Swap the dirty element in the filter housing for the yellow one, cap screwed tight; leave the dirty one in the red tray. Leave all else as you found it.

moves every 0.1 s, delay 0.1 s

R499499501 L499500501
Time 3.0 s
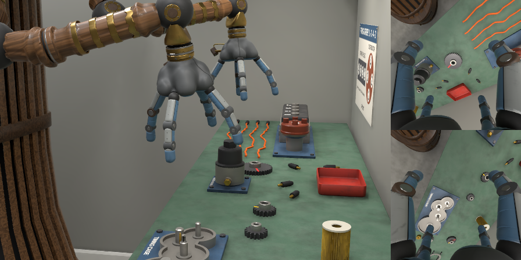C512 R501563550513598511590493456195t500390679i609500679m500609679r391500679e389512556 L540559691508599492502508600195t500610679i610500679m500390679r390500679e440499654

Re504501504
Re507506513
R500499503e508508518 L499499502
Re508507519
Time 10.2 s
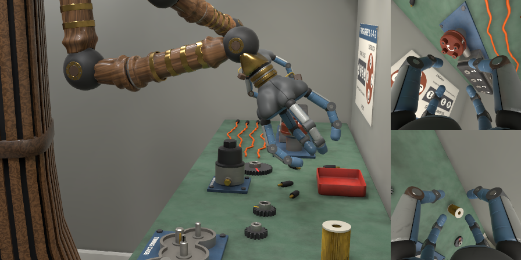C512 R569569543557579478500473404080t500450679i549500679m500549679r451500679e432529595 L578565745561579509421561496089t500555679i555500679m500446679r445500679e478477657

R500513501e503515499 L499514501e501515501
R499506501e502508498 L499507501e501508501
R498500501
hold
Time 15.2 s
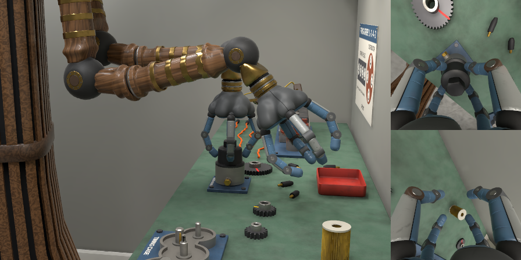C512 R569574543557579478500473404080t500450679i549500679m500549679r451500679e432535595 L528594635500600500600500492066t500541680i542500679m500455680r456500680e429521668

Lt500484492i477500489m499526488r525500488
Lt500478490i470500486m499533485r533499485
L499498501500499499500
L499498501500495499500
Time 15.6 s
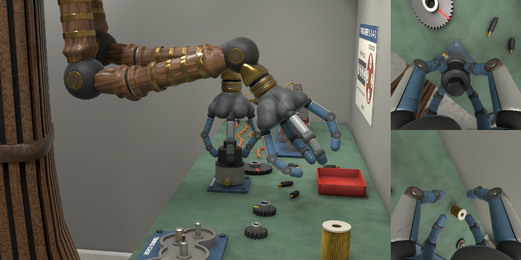C512 R569574543557579478500473404080t500450679i549500679m500549679r451500679e432535595 L528594635500600500600500491064t500540678i541500678m500457679r457500678e429521668

L499498502500489500500t500480491i472499487r531500486
L500498502500479500500
L500498502500468500500m497532485e499494488
L499498502500458499500
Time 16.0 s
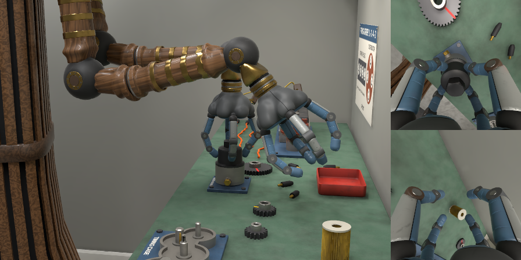C512 R569574543557579478500473404080t500450679i549500679m500549679r451500679e432535595 L528594635500600500600500508064t500540678i541501678m502457679r458499678e429521667

L499498502500451499500e497490482
L499498502500449500500
L499498501501449500500e499487478
L500498501501449500500
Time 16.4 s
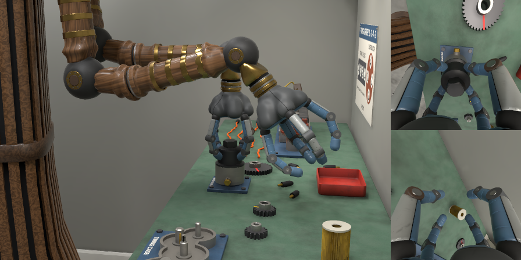C512 R569574543557579478500473404080t500450679i549500679m500549679r451500679e432535595 L528594635500600499572501570063t500540678i541500678m501457678r458500678e427517660

L500498501500449500500e499485478
L500498501500449499500
L500498501501449500500e500483477
L500498501501449500500
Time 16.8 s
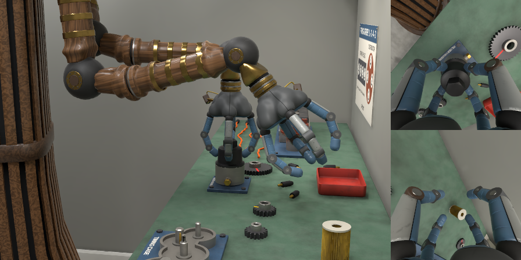C512 R568574543557579478500473404080t500450679i549500679m500549679r451500679e432535595 L528594635500600499493501600063t500540678i541500678m501457678r458500678e425510649

L500498501501450500500e503481478
L500498501500450500500
L500498501500449500500i471498487m496532485e505479480
L500498501501449500500
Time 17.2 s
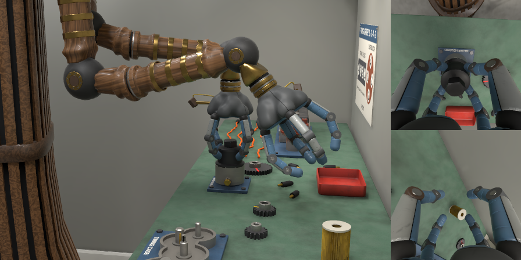C512 R569574543557579478500473404080t500450679i549500679m500549679r451500679e432535595 L527594635500600499433500574063t500540678i541501678m501457678r458500678e425505642

L500498501501449500500e507478481
L500498502500449500500
L500498502500450500500
L500498502500454500500e509480486
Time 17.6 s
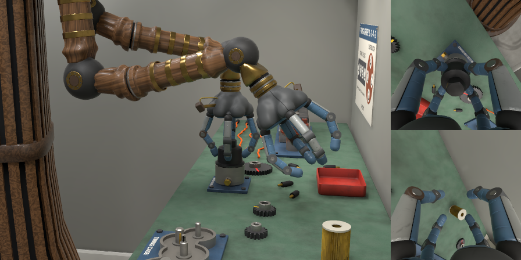C512 R569574543557579478500473404080t500450679i549500679m500549679r451500679e432535595 L527594635500600499400500496063t500540678i541501678m500457678r458501678e427494633

L500498502500457500500
L500498502501459500500e505493496
L500498502501460500500e503499500
L500498502500460500500e502501502
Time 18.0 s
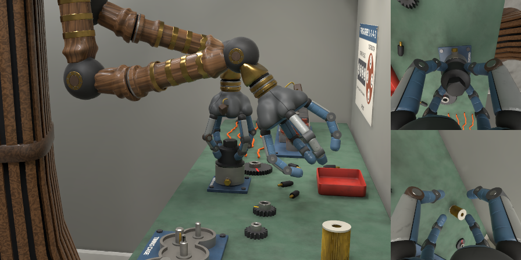C512 R569574543557579478500473404080t500450679i549500679m500549679r451500679e432535595 L528594635500600500418500443063t500541678i541501678m500457678r458501678e429490630

L500498502500459500500e503500501
L500498502500459500500e503499500
L500498502500459499500e503499500
L500498502500460499500e502500501
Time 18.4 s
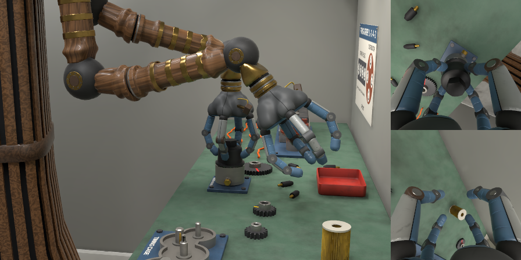C512 R569574543557579478500473404080t500450679i549500679m500549679r451500679e432535595 L528594635500600500474500403063t500541678i541500678m500457678r457501678e429490630

L500498502500460500500e503500501
L500498502500459500500e504499500
L500498502500458500500t500481492i474498488m498530487r530498487e502501501
L499498502500460500500t500491496i487499495m499515495r515499495e502501501
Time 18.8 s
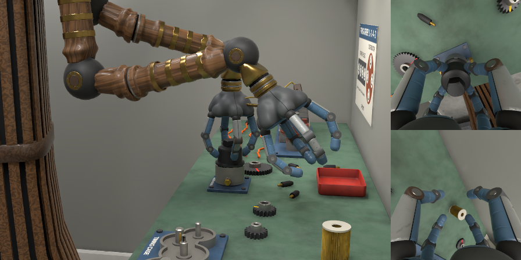C512 R569574543557579478500473404080t500450679i549500679m500549679r451500679e432535595 L528594635500600500527500404063t500540678i540500678m499457678r457501678e429489630

L499498502500465500500t500501500i500501500m501500500r501500500
L499498502500474499500i501500500m500499500r499500500e503498500
L499498501500485499500t500501500i502500500m500498500r499500500e500504503
Lt500501500i502500500m500499500r499500500
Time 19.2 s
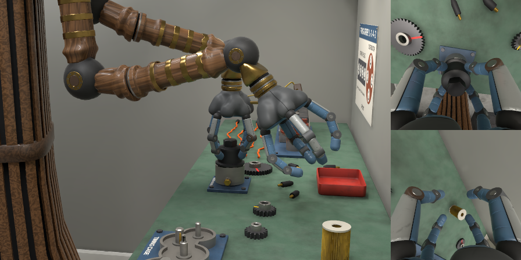C512 R569574543557579478500473404080t500450679i549500679m500549679r451500679e432535595 L528594635500600500572500430067t500543678i542501678m500456679r455501679e429489630

L498499501500503500500t500503500i503500500m500497500r498500500
L498499501500513500500t500510500i509500500m500492500r491499499
L498500501500524500500t500511500i510500500m500491500r491499499
L498500501500536500500t500508500i509500501r493499500
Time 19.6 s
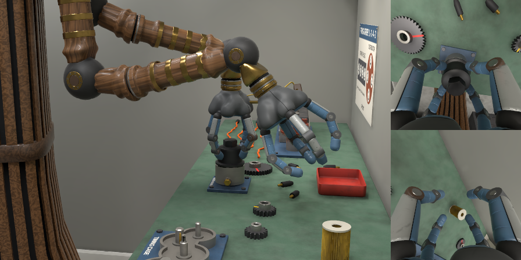C512 R569574543557579478500473404080t500450679i549500679m500549679r451500679e432535595 L528593635500600500569500428075t500547678i546501678m500452679r452501679e428491631

L499499500500546500500
L499499501500551500500
L498500501499552500500
L498500501499552500500
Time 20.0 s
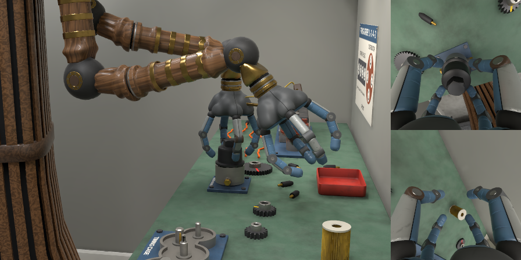C512 R569574543557579478500473404080t500450679i549500679m500549679r451500679e432535595 L528593635500600501510501401089t500555678i554501679m500445679r445500679e426498637

L499499501500552500500
L499499501500551500500e502516518
L499500501499551500500
L499500501499552500500
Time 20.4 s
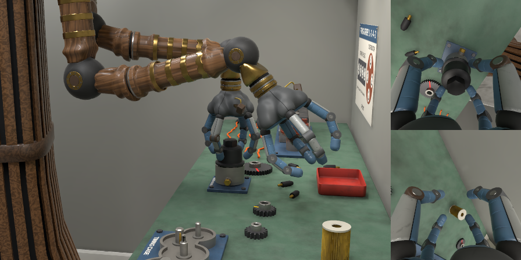C512 R569574543557579478500473404080t500450679i549500679m500549679r451500679e432535595 L528593635500600501429501430089t500555678i554501679m500445679r445500679e425509648

L499500502499552500500e504514520
L499499502500552500500
L499499501500552500500
L499500501500552501500
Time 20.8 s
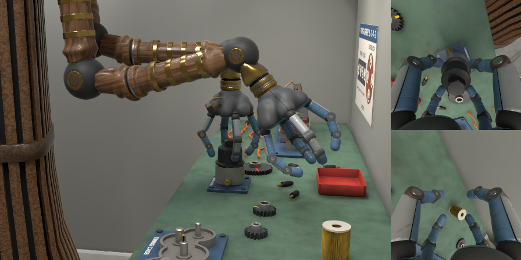C512 R569574543557579478500473404080t500450679i549500679m500549679r451500679e432535595 L528593635500600500400501493089t500555678i554501679m500445679r445500679e425514655

L499500501499551501500e507508516
L499499501499551500500
L499499501499552500500
L499499501500552500500e506506515
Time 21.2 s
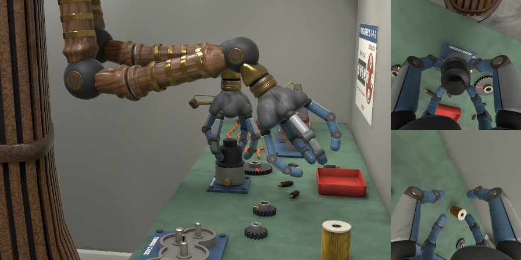C512 R569574543557579478500473404080t500450679i549500679m500549679r451500679e432535595 L528593635500600500425500566089t500555678i554501679m500445679r445500679e427519664

L499499501500552500500
L499499501499551500500
L499500501499550500500e505504511
L499499501499549500500
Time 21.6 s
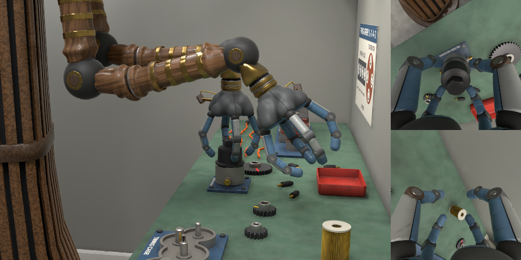C512 R569574543557579478500473404080t500450679i549500679m500549679r451500679e432535595 L528594635500600500505500600089t500555678i554501679m500445679r445500679e430523672

L498499500500549500500
L499500501500549499500e505502509
L499499501499550500500
L498499501500547500500t500496500i495499500m500504500r505500500
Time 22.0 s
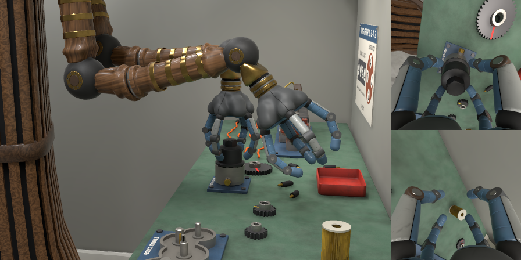C512 R569574543557579478500473404080t500450679i549500679m500549679r451500679e432535595 L528594635500600500572500569089t500555678i554501679m500445679r445500679e432524677

L499499502500539500500t500491500i490499500m500510500r510500500
L499499501499528500500t500489500i488500500m500512500r512500500
L499499501499514500500t500489500i488500500m500512500r512500500
Lt500489501i487500500m500512500r512500500
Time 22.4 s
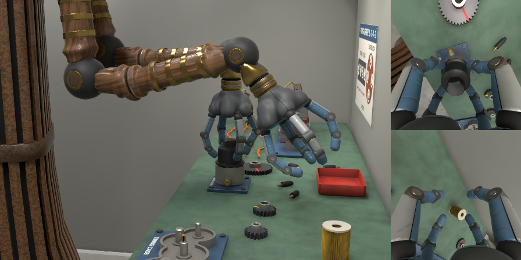C512 R569574543557579478500473404080t500450679i549500679m500549679r451500679e432535595 L528594635500600500597500523071t500545678i545500679m500455679r455500679e433525680

L499499501500500499500t500497500i497500499m500503499r503500499
Lt500492496i484500493m501516493r515500493e500499495
Lt500484491i473500486m501528486r527500486
Lt500479490i468500484m501533484r533500484
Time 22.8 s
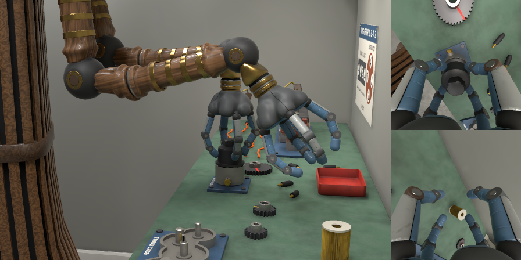C512 R569574543557579478500473404080t500450679i549500679m500549679r451500679e432535595 L528594635500600500597500522065t500542679i542500679m499457679r457501679e433525679

Lt500480491
Lm500531486r531499486
L499498501500499500500
L499498501500489500500
L499498501500476500500
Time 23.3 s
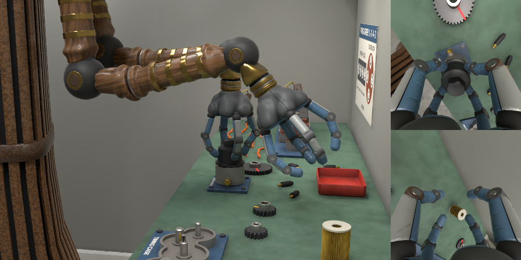C512 R569574543557579478500473404080t500450679i549500679m500549679r451500679e432535595 L528594635500600500597500525064t500541678i541500679m500458678r458500678e433525679

L499498501500463500500
L499498501500454500500e497496489
L499498501500450500500
L499498501500449500500
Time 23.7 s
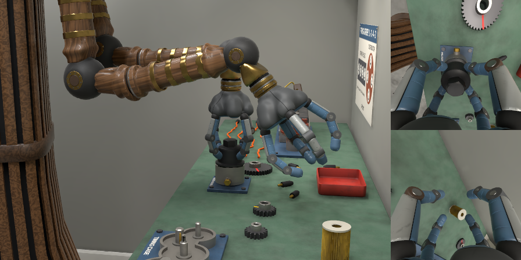C512 R569574543557579478500473404080t500450679i549500679m500549679r451500679e432535595 L528594635500600500573500569064t500541678i541500679m500457678r458500678e432524676

L499498501500449500500e496495486
L499498501500449500500
L499498500500450500500
L499498501501450500500e497493484
